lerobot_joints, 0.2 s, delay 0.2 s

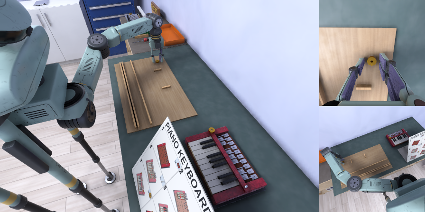R joints -74 107 100 56 71 92 -71, 681 473 34, 0 0 -100, 100 0 0, 40. Torso joints 588. Base. Camera 436 -501 641, 16 66 -73, 96 -28 -4
{"j1.pos": -74.3, "j2.pos": 107.2, "j3.pos": 99.7, "j4.pos": 56.4, "j5.pos": 70.5, "j6.pos": 91.9, "j7.pos": -71.1, "grip.pos": 33, "t1.pos": 588.5, "forward.pos": 0.0, "left.pos": 0.0, "turn_left.pos": 0.0}

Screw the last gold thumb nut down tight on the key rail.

{"j1.pos": -74.5, "j2.pos": 106.9, "j3.pos": 99.8, "j4.pos": 56.8, "j5.pos": 70.7, "j6.pos": 91.4, "j7.pos": -71.2, "grip.pos": 33, "t1.pos": 588.5, "forward.pos": -0.2, "left.pos": 0.0, "turn_left.pos": 0.0}
